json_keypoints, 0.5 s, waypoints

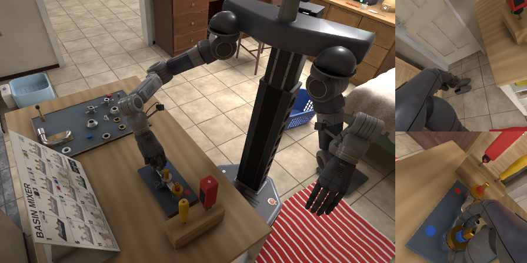R 515 -178 907, 0 -1 -100, 21 98 -1, 42, tips 15 18 124, 23 75 125, 6 75 125, -10 41 63, -21 39 58. L 347 350 1016, 0 0 -100, -100 0 0, 96, tips 15 12 123, 21 -106 124, 4 -106 125, -13 -107 122, -28 -104 102. Base. Camera 937 320 1693, -58 -43 -70, -62 78 4
{"right": {"points": [514.6, -176.8, 1026.6, 508.2, -207.7, 906.8, 521.0, -147.3, 906.5], "thumb": [14.6, 18.4, 124.4], "index": [23.5, 75.3, 125.0], "middle": [6.2, 75.0, 125.0], "ring": [-9.8, 41.2, 63.3], "little": [-21.1, 39.3, 58.2]}, "left": {"points": [346.1, 350.4, 1136.4, 288.6, 350.4, 1016.2, 404.6, 350.5, 1016.7], "thumb": [15.0, 12.0, 123.1], "index": [21.1, -105.7, 124.2], "middle": [4.0, -106.2, 125.3], "ring": [-12.6, -106.9, 121.5], "little": [-28.2, -104.4, 102.2]}, "base": [0.0, 0.0, 0.000]}

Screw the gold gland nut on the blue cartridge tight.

{"right": {"points": [514.9, -176.9, 1027.4, 533.3, -200.9, 907.5, 497.3, -152.8, 907.4], "thumb": [14.5, 20.6, 124.4], "index": [23.5, 73.9, 125.0], "middle": [6.3, 73.0, 125.0], "ring": [-9.8, 40.3, 65.5], "little": [-21.3, 39.3, 59.2]}, "left": {"points": [346.2, 350.8, 1136.3, 288.6, 350.8, 1016.1, 404.6, 350.9, 1016.5]}}
